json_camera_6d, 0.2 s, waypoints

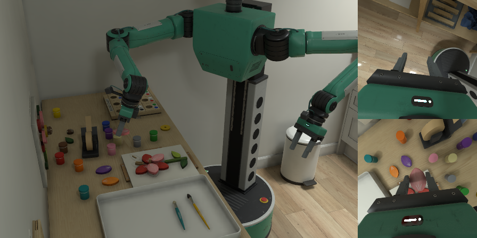R -236 43 1558, -35 82 44, 2 -47 88, 45. L 462 122 1502, -37 89 25, -48 -42 77, 56. Base. Camera 936, 1 -88 -47
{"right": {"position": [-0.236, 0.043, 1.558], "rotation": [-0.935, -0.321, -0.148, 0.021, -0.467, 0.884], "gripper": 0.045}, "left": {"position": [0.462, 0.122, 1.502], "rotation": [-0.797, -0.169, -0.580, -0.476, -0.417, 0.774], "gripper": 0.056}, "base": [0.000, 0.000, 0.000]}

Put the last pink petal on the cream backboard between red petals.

{"right": {"position": [-0.195, 0.076, 1.556], "rotation": [-0.931, -0.362, -0.055, 0.129, -0.465, 0.876], "gripper": 0.035}, "left": {"position": [0.462, 0.122, 1.502], "rotation": [-0.797, -0.169, -0.580, -0.475, -0.417, 0.775], "gripper": 0.056}, "base": [0.000, 0.000, 0.000]}
